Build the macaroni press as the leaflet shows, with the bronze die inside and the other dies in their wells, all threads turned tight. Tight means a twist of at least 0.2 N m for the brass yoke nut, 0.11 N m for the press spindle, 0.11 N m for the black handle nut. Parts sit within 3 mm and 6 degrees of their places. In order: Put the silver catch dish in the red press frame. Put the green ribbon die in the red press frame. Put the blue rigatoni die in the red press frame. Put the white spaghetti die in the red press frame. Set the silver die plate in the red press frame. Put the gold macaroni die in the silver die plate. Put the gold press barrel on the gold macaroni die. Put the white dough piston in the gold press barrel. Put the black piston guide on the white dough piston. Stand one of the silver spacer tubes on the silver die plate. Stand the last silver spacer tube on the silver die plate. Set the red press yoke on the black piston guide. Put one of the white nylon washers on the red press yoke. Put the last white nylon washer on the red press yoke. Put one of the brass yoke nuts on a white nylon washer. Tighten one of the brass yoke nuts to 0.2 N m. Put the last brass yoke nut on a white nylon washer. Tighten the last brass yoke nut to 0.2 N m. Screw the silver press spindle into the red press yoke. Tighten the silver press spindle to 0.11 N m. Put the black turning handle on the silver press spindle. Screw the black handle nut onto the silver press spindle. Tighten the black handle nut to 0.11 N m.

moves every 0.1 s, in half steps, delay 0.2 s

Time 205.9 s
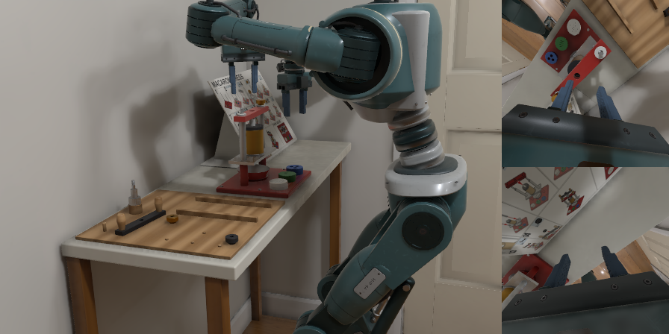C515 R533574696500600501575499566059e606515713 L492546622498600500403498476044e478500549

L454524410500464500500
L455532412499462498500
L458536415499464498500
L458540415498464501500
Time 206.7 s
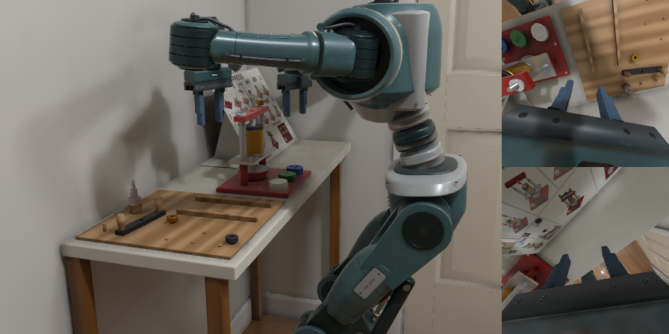C515 R533574696500600501575499566059e606515713 L472562583499600500431499428044e477509508

L464556426500464500500
L464560426498464501500
L462562427498464501500
L464566430500464500500e528520454
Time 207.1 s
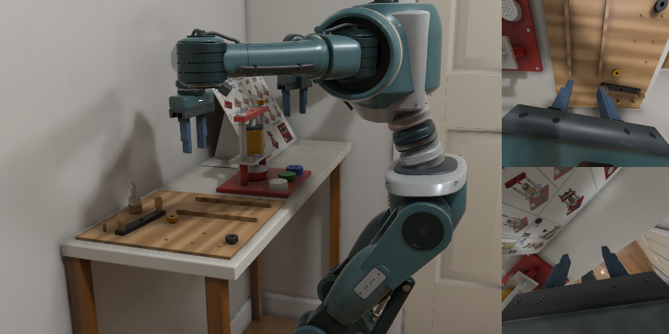C515 R533574696500600501575499566059e606515713 L464575566499600499454499411044e482516493

L466570432500464500500e526518461
L470570441500466500500e519516472
Re500502500 L474566452500470500500e515522477
L483546470500478500500e510520488
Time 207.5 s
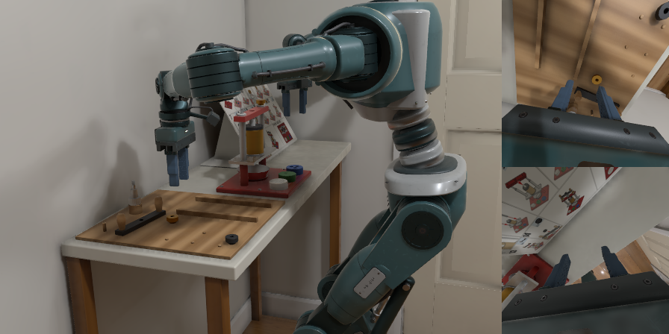C515 R533574696500600501575499566059e606515713 L457590551500600499480499402044e488520485

L493530486501488502500e502508499
L496516495
L497504499500498500500
L500500500
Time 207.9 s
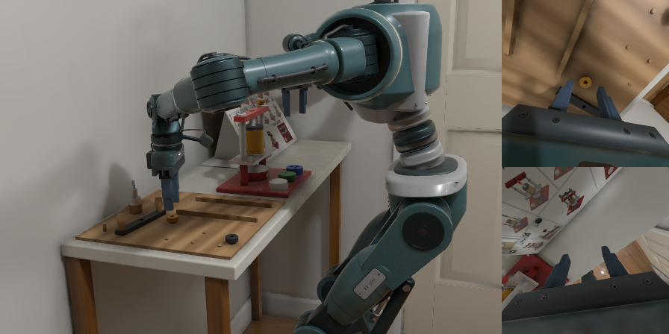C515 R533574696500600501575499566059e606515713 L455598546500600499491499400044e489523483

hold
hold
L500506500
L500516500
L500528500
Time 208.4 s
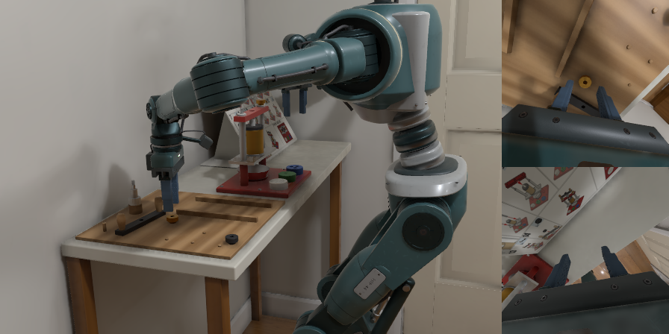C515 R533574696500600501575499566059e606515713 L455598546500600499491499400044e489523483

L500534500
L500530500498500501500
L501520502498500501460
L500512500500500500460
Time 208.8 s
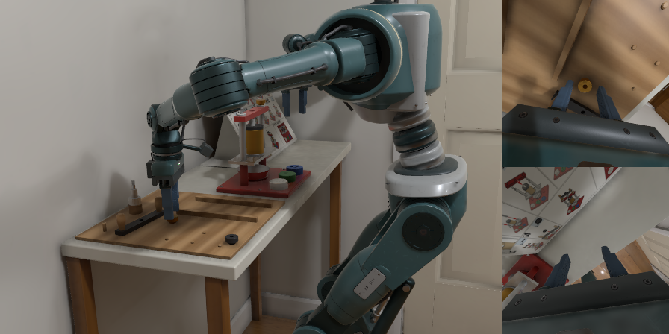C515 R533574696500600501575499566059e606515713 L455604546500600499491499400044e488525484

L499504498500500500461
hold
L500500500
hold
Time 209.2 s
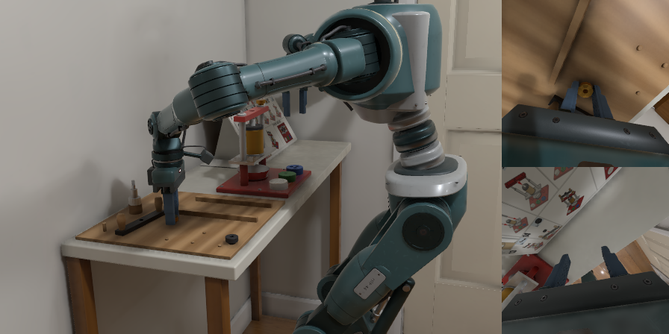C515 R533574696500600501575499566059e606515713 L455606546500600499491499400025e488526485

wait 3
L501488502
L501476502
L506462511500492500500
L513450523500484500500
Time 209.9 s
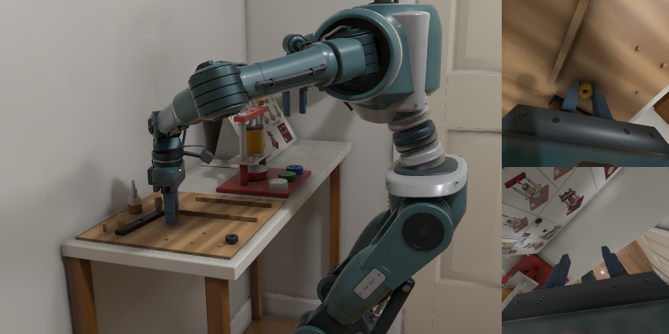C515 R533574696500600501575499566059e606515713 L455604547500600499491499400024e488525484

L521434539500478500500
L530428551500474500500
L534426558500472500500
L538426563502472499500e477474536
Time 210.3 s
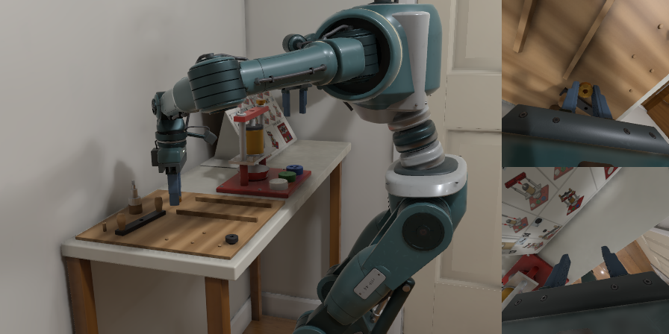C515 R533574696500600501575499566059e606515713 L458592553499600499505499400024e487521486

L538430563502472499500e475470541
L539432565499470498500
L540434566499470498500
L540436566500470500500
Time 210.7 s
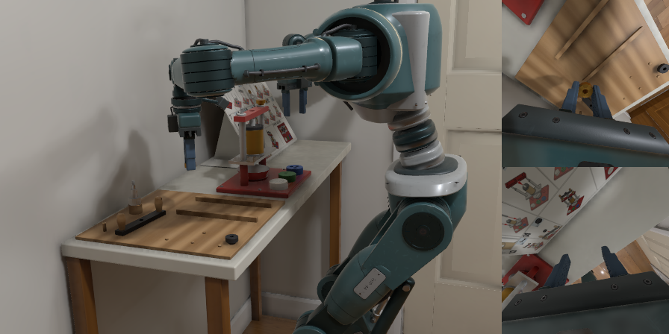C515 R533574696500600501575499566059e606515713 L466576567499600499526500404024e481515495

L542440568500470500500
L543442569500472500500
L544444573502472499500
L547450574502470499500
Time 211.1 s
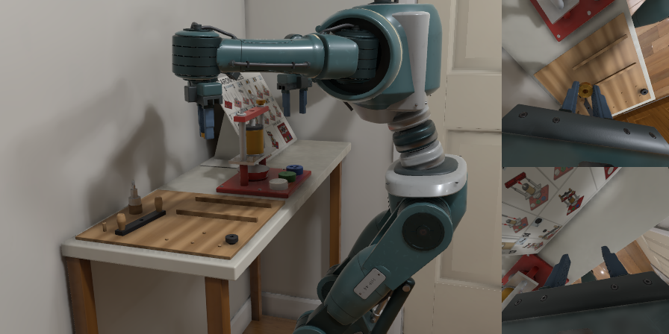C515 R533574696500600501575499566059e606515713 L475562582499600499548500412024e476509509

L547456576499470498500
L548462578500472500500
L543476571500474500500
L537488559502478499500
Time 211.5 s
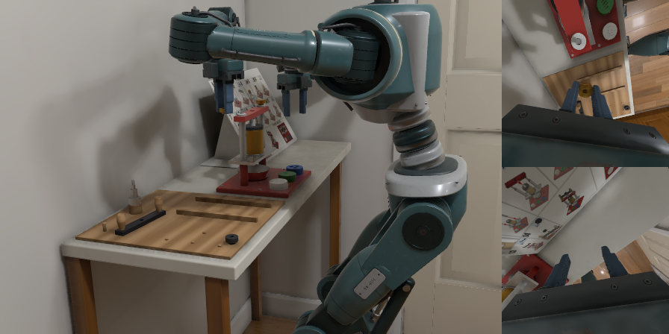C515 R533574696500600501575499566059e606515713 L486551599499600499566500425024e475502528

L523502538502486499500
L512510521502492499500e503494520
L505508509
hold
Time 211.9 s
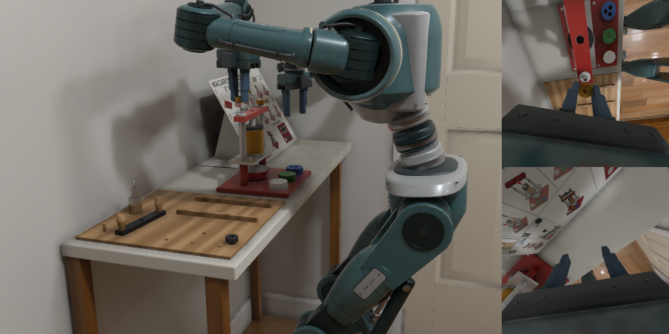C515 R533574696500600501575499566059e606514713 L493550610499600500576500435024e476500538

L500500500500500500500
hold
hold
L499506498
L499514498
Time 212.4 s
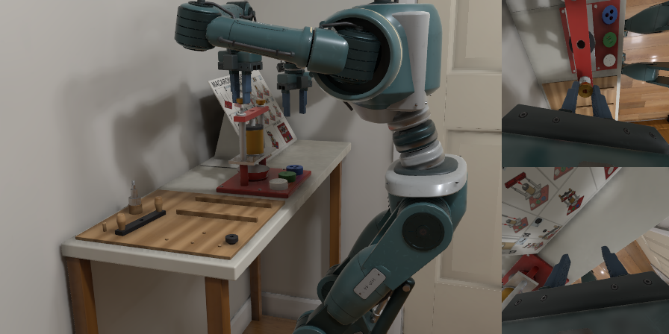C515 R533574696500600501575499566059e606514713 L493550611500600500577500436024e476500538

L500518500
L500518500
L500516500
L500514500
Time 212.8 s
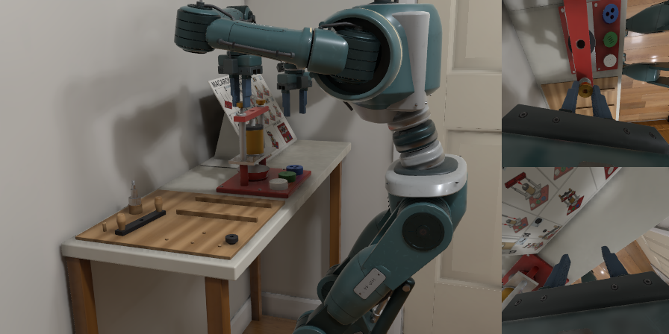C515 R533574696500600501575499566059e606514713 L493554611500600500577500436024e475502538

L500508500
hold
hold
L500504500500544500500
L500504500500590500500
